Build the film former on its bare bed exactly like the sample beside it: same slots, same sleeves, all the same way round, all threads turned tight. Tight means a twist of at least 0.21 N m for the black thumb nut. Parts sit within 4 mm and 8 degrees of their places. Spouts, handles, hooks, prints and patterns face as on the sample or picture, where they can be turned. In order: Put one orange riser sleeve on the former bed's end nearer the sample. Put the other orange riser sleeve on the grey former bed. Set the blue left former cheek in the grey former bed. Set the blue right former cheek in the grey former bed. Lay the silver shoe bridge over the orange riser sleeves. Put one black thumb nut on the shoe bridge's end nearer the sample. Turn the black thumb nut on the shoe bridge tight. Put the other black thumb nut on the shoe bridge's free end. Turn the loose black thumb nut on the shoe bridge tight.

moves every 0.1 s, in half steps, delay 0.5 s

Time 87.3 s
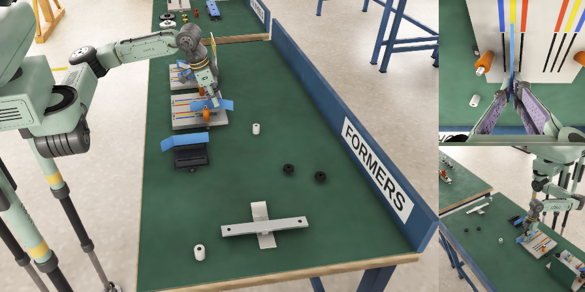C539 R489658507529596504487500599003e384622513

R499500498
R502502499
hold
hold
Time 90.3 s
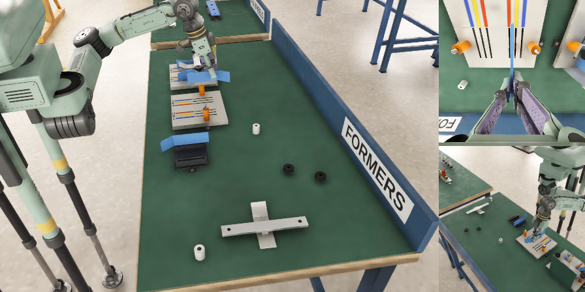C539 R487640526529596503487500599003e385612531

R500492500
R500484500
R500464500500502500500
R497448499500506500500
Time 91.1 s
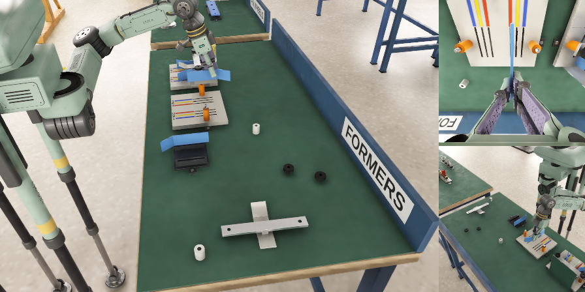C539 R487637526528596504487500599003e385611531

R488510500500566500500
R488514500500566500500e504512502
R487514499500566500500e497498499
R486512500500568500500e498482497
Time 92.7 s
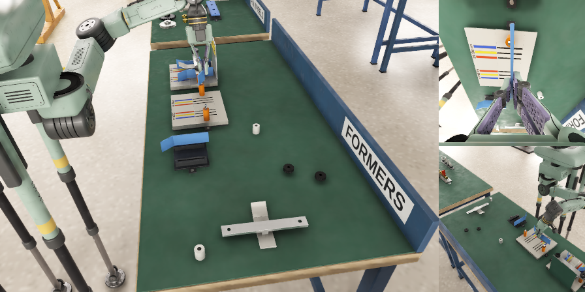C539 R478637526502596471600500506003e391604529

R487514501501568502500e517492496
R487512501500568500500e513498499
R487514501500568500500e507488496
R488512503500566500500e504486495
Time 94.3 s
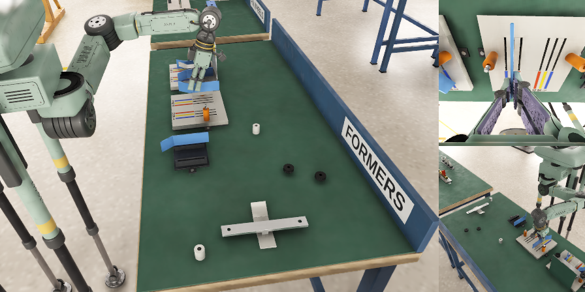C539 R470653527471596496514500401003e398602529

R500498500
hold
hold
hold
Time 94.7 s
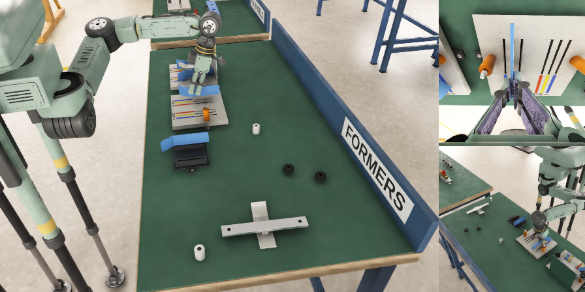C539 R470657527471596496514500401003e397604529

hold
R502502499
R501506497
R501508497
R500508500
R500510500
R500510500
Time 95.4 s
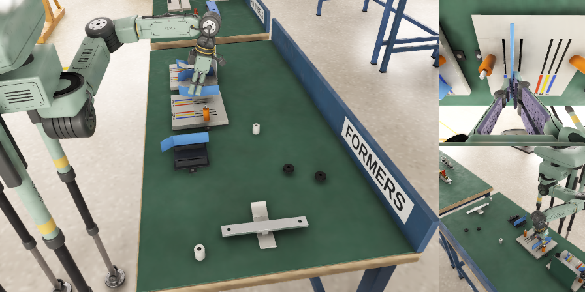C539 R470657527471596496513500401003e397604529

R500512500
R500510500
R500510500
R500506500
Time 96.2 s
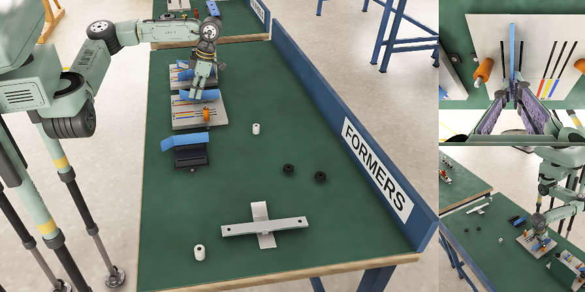C539 R470661526471596496513500401003e397607530

hold
hold
hold
hold
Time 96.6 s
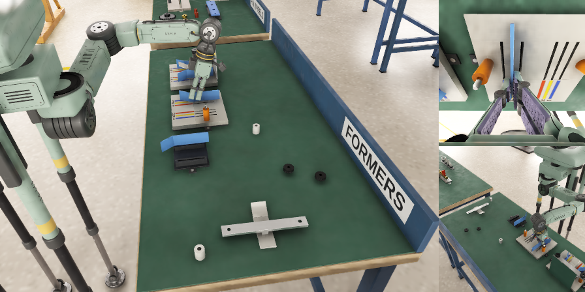C539 R470661526471596496513500401003e397607530

hold
R500498500
R500492500
R502474499e500482496
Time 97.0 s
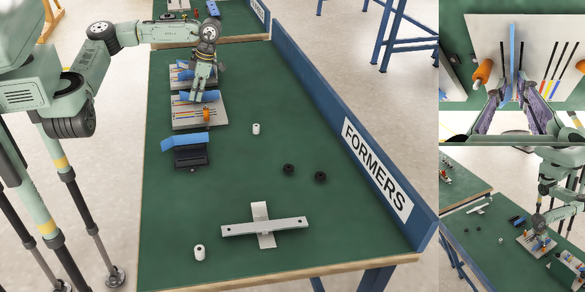C539 R470661526471596496513500401028e397607530

R502452499e502470492
R501438490501500497500e499466491
R500434478501500494500e492468491
R500442455501500487500e483472492
R502460428501500483500e472480494
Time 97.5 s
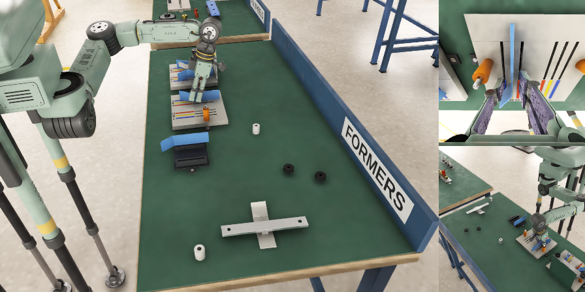C539 R470660526471596496513500401028e397606530

R504480405501500476500e469488496
R506492387502500470500e468494499
R504496376503498467500e471498499
R505498369503498467500e480496498
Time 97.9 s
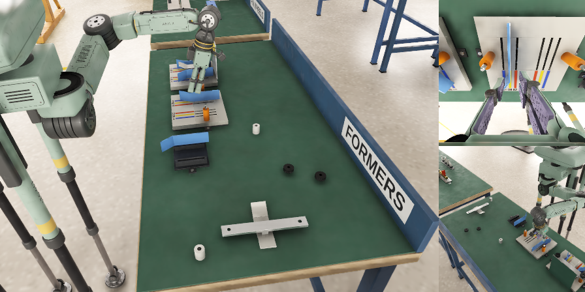C539 R470648523474597497513500401028e395599528

R505500374503500467500e492494498
R507502373503500467500e502488496
R507504384501500468500e511488495
R507512396500500474500e533510503
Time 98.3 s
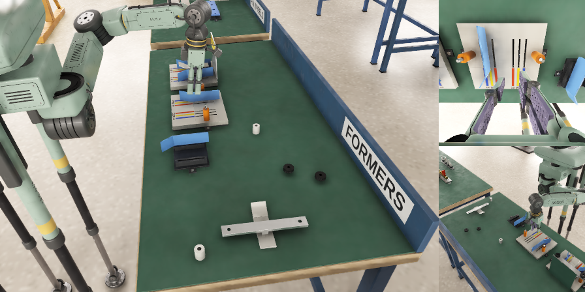C539 R471644503492600499513500401028e389597527

R508516424499500479500e541526509
R508520450499502487500
R508516471
R504512488501500497500
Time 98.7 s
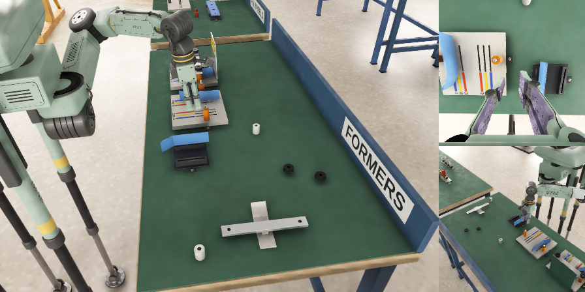C539 R472644478515599503514501401028e390594526

R503506498499500498500
hold
hold
R500500500
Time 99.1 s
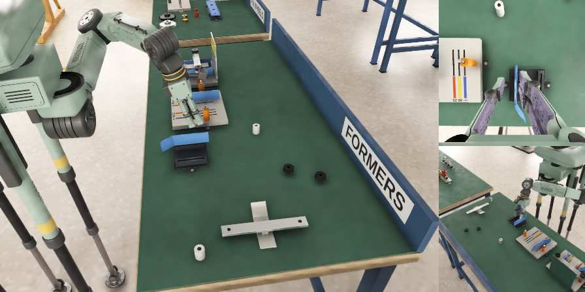C539 R474646464527596504514500401028e395597527

hold
R500502500500500500488
R502504499
R504514500
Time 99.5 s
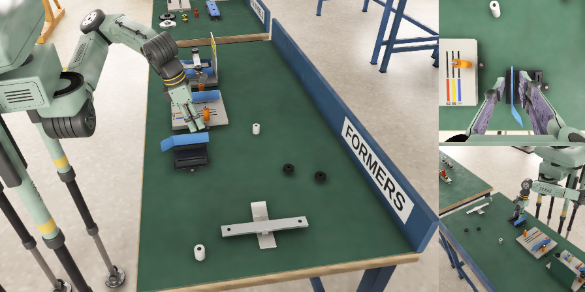C539 R475648463528596503513500401028e396598527

R507526500
R508538502
R510542501e512510500
R510542501
R510536501
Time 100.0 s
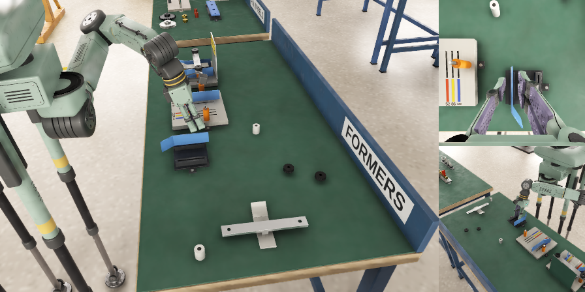C539 R475649463528596503513500401017e397598527

R507526500500500500500
R506514501
R503506501
hold
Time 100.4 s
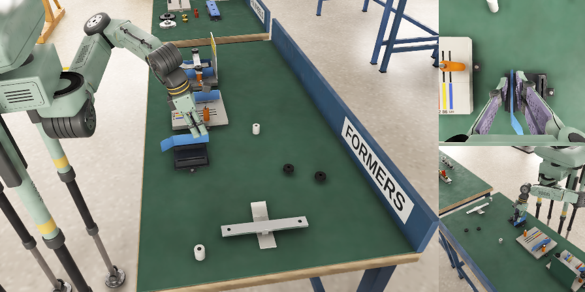C539 R477657463528596504513500401016e399601528

R500500500
hold
hold
R500500500500500500484
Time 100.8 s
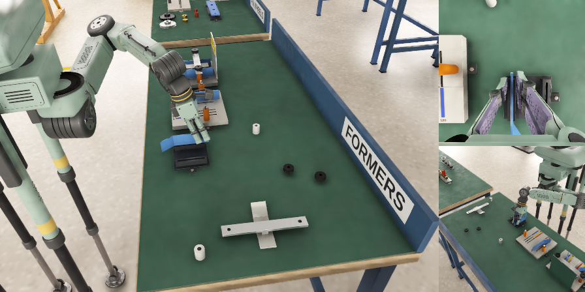C539 R478661463528596504513500401016e401603528

hold
hold
hold
hold
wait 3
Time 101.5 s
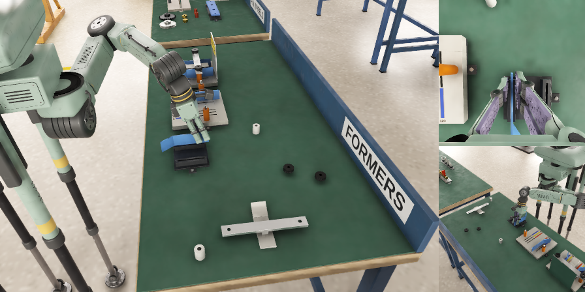C539 R478661463528596504513500401010e401603528

R500496500
R500490500
R500474500
R501450502e495476492
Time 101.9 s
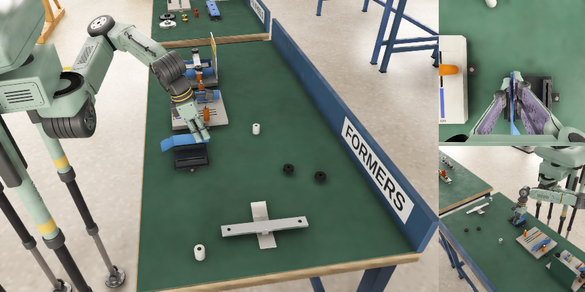C539 R478661463528596504513500401003e401603528

R502432511
R505428527
R514436552
R523450580e469506503
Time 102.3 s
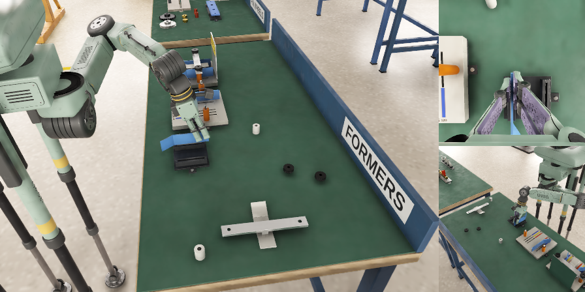C539 R478660463528596504513500401003e401603528

R529462602e465512505
R532470617e468516506
R532478617e480520506
R530484611503498501500e489516505
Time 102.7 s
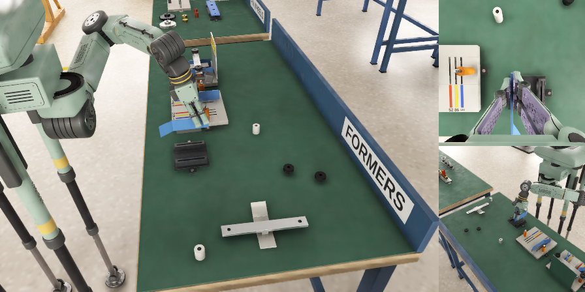C539 R479647467528596504513500401003e398599527

R526494597e495512503
R520506573e495512503
R513520544e496516505
R507534522e496520505
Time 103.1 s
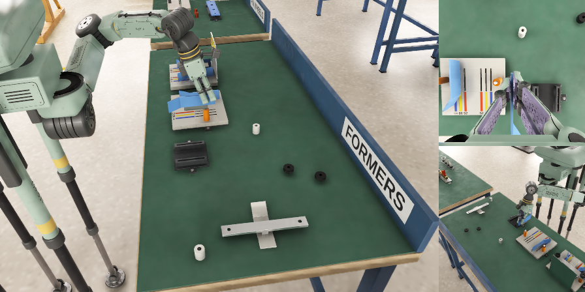C539 R485639491528596503513499401003e390603529

R503542508e496520505
R500546500500500500500e492522505
R499544498e496522505
R499544498e496524505
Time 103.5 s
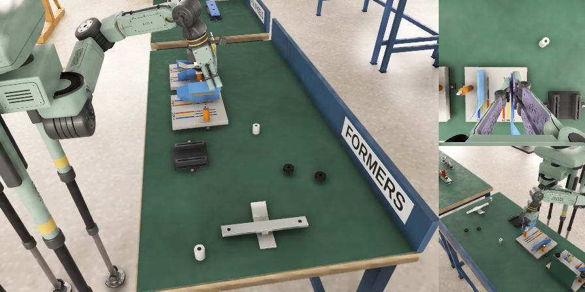C539 R489640506527596504514500401003e390606530

R500540500e499518503
R499532498e497514502
R500520500e498508501
R500512500
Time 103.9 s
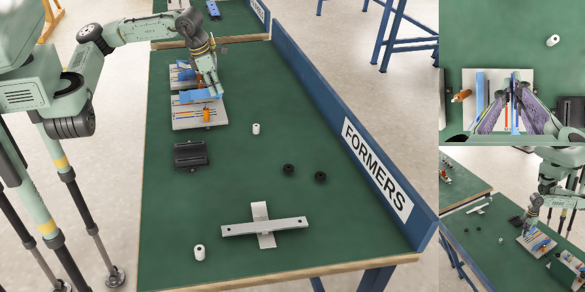C539 R490649507528596504514500401003e388610531

hold
hold
hold
hold
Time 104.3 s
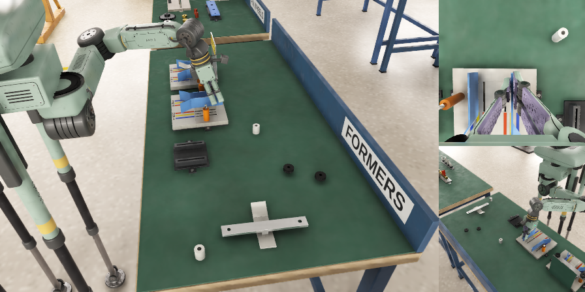C539 R490656507528596504514500401003e388614531

R498500501
R498504501
R499508498500502500500
R499510498
R500510500
R500510500
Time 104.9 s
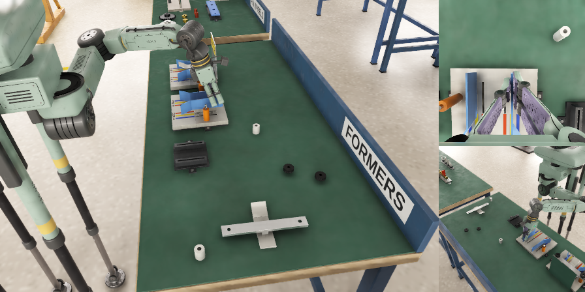C539 R490656507528596504514500401003e388614531

R500512500
R500512500
R498510501
R500508500
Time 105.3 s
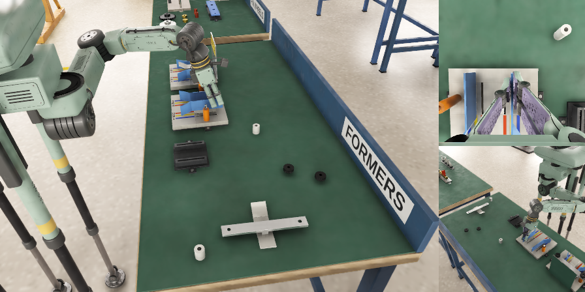C539 R490658507528596504513500401003e387615531

R500506500
hold
hold
R500502500500500500540
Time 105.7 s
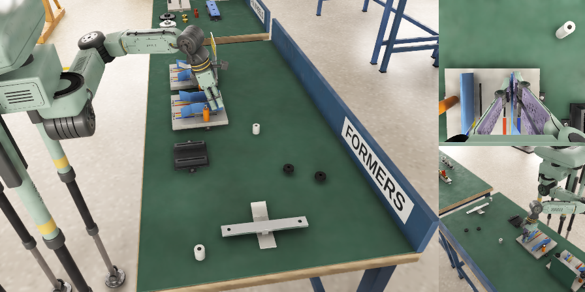C539 R490661507528596504513500401003e387617532

R500502500500500500540
R500502500500500500540
R500500500500500500540
R500500500500500500534
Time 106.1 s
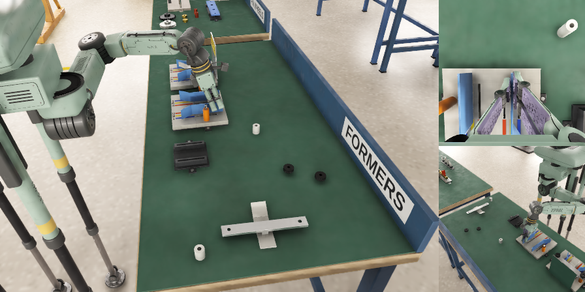C539 R490661507528596504513500401003e387617532

hold
hold
hold
hold
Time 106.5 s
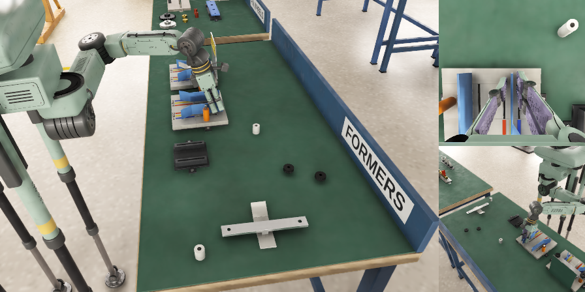C539 R490662507528596504513500401027e387617532

hold
R500496500
R500490500
R499472498
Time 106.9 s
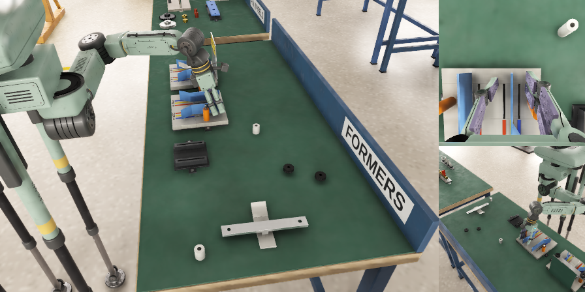C539 R490662507528596504513500401052e387617532

R500450496e504466495
R504438481
R509442459
R513460428
R519480400e556466491
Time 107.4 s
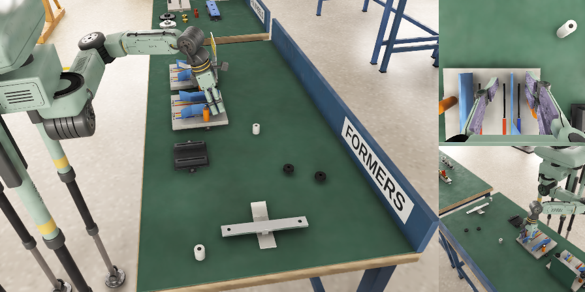C539 R490659507528596504513500401052e388616532

R522494382e570464487
R525502368e584466482
R525504368499502498500e591468475
R526506365e597466467
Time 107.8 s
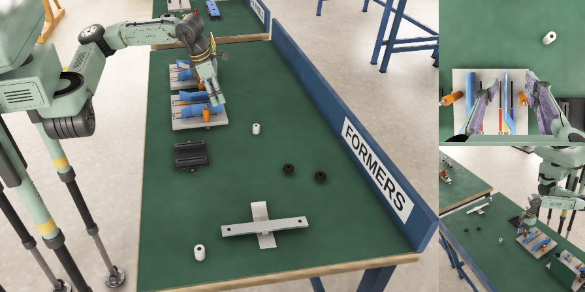C539 R491649501528596504513500401052e390610531

R525504368e601466457
R525506364e614486451
R524504366e620506447
R525504368e617502435
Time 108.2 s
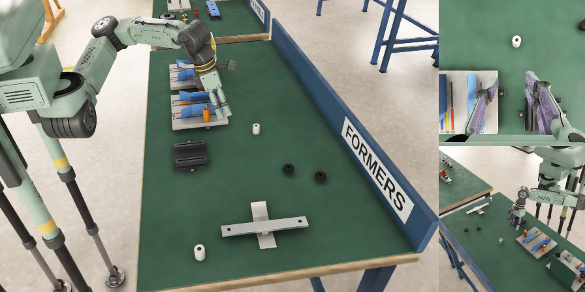C539 R496648477528596504513500401052e404603528

R525504368e611496425
R525504368501500497500e612512415
R526504365e605512405
R525506368499502498500e589500398
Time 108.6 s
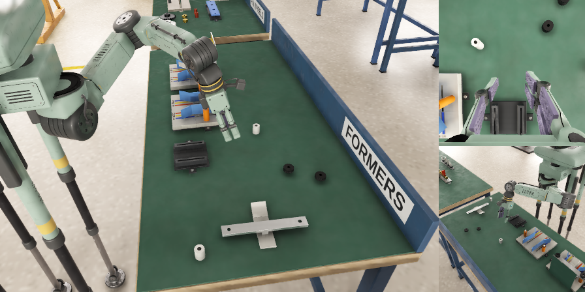C539 R502649446528596504512500401052e432598517

R523504369e575490393
R524504366e567492389
R526508377e555496392
R525514390
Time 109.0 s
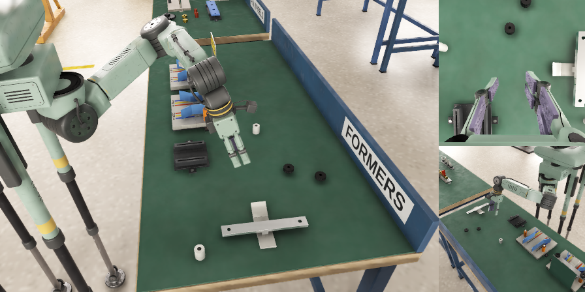C539 R507650419529596504513501401052e455599500

R522520415
R519522441
R514518470498502497500
R509514487
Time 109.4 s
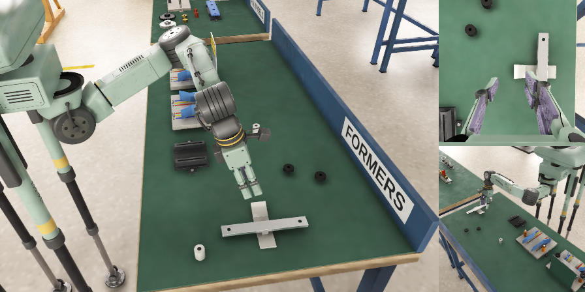C539 R512651393529596504512501401052e469597477

R503508498499500498500
hold
hold
hold
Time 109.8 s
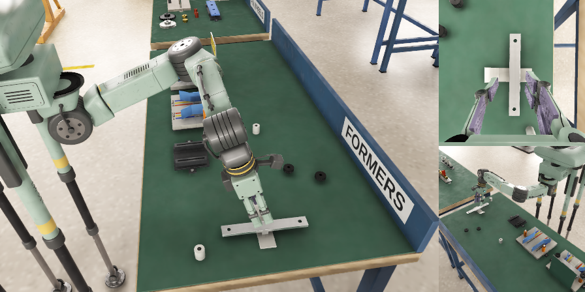C539 R516654380529596504512501401052e474599466

R501502502500500500488
R503506501
R507516500
R510524501e502504499
R513534501
R514538503
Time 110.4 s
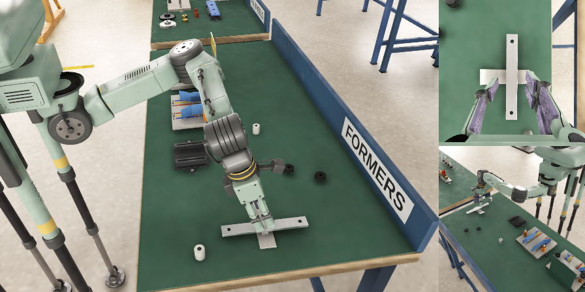C539 R516656379530595503512500401052e475601464

R511536502
R508528502
R504516500
R503508501
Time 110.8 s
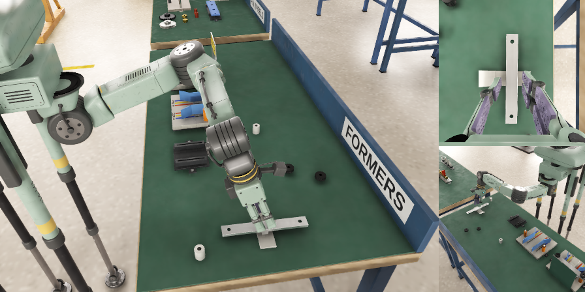C539 R518660379530595504512500401040e476602464

hold
hold
hold
R500500500500500500460
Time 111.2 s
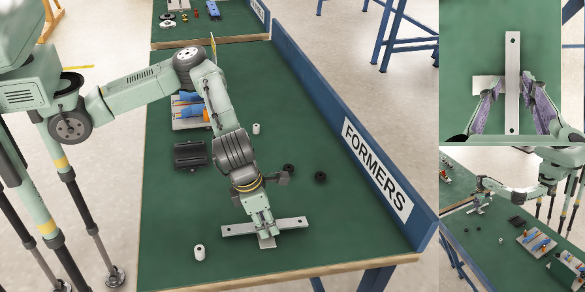C539 R520666380530595504512500401040e477605464

hold
hold
hold
hold
hold
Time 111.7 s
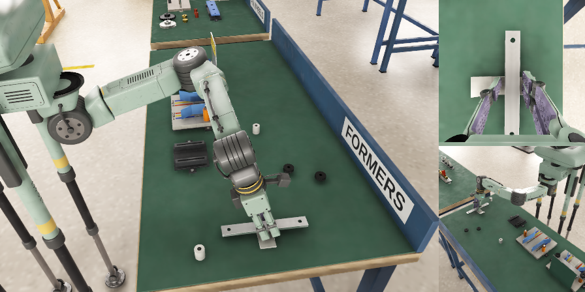C539 R520667380530595504512500401040e477606464

hold
hold
R500496500
R500490500
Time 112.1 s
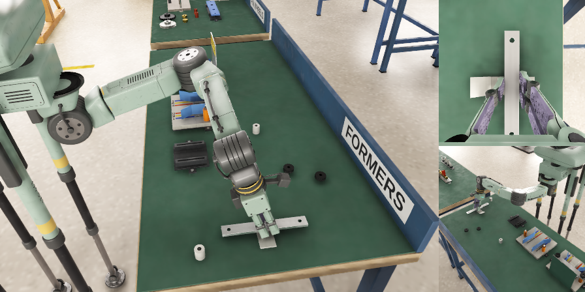C539 R520667380530595503512500401027e477606464

R500474500
R499452503
R496436517500494500500e486464511
R489434538500488500500e479460527
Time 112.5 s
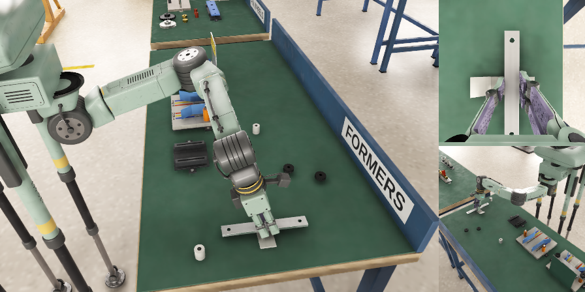C539 R520667380530595503512500401026e477606464

R481448564500480500500e473466548
R474466590500470500500e466474566
R468478610500464500500e458476579
R464484622501460502500e450480589
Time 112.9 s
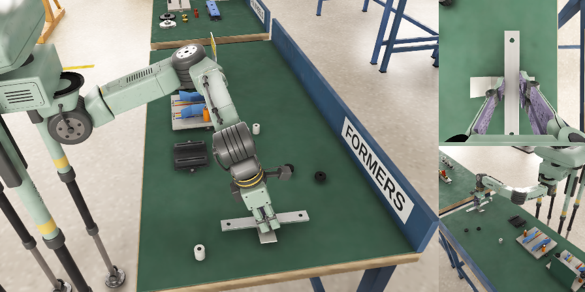C539 R520660380530595503512500401026e476604465

R464486630501458502500e443482589
R461488629501456502500e436484586
R462488631501456502500e431486582
R463486628501458502500e427490579
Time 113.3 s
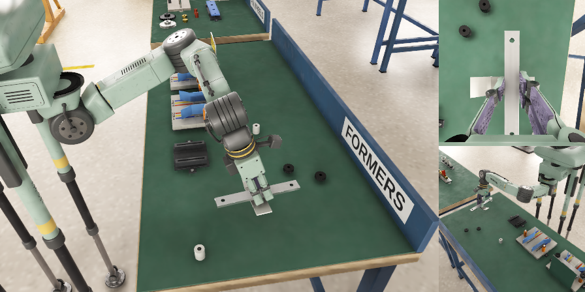C539 R515650397530595509531499405026e468596478

R463486628501458502500e422492575
R462488626501458502500e420494568
R463488628501456502500e415496564
R463488628501456502500e413498557
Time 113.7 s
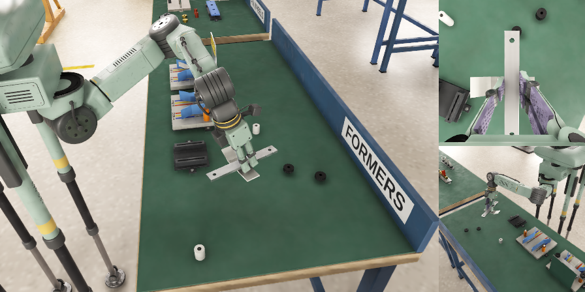C539 R507647423526595517558499418026e455592496

R464486627501458502500e412500551
R463486625503458501500e412500544
R461486629503458501500e409502539
R461488629501458502500e412502532
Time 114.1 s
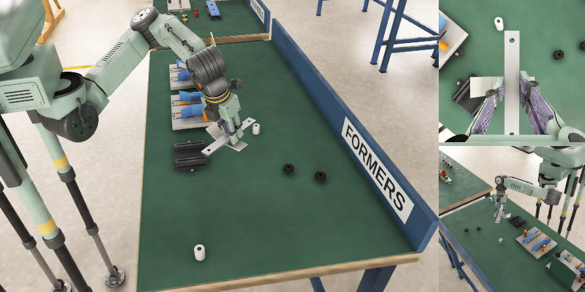C539 R499645450519595524579499439026e438591511

R463488628500458500500e416506528
R463488625500458500500e423504520
R462488623503458501500e429502514
R466492614503462501500e440502510
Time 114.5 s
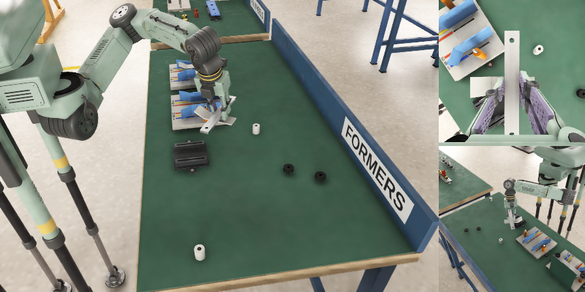C539 R491642475511595529594500465026e419592520

R473502595502468499500e455506507
R479512575500476500500e467510507
R487524546500484500500e482512505
R493534523
